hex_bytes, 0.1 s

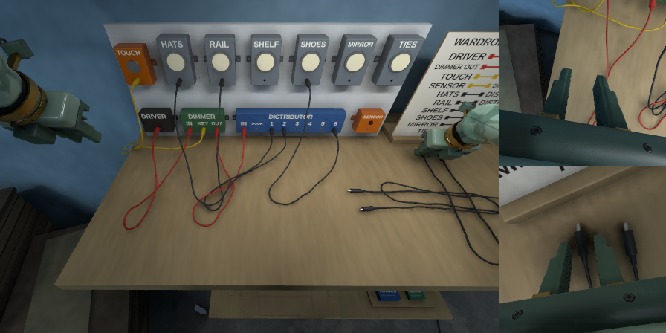R 531 453 512, 8 85 51, 99 1 -16, 26. L -319 266 349, -1 85 52, 100 1 0, 27. Base. Head 0 45. Camera 469, 0 71 71, 100 0 0

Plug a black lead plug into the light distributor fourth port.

7F6801803800800800FF7800800800800800800C24800800800800800
